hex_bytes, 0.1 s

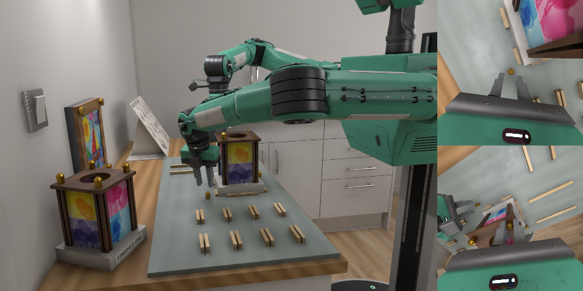R -3 214 1075, 0 100 1, 15 -1 99, 16. L -53 352 928, 9 97 22, 92 0 -38, 28. Base. Camera 1225, -1 25 97, 100 3 0

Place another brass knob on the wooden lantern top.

800800800800800800BD8809809894810813804BDD800800800
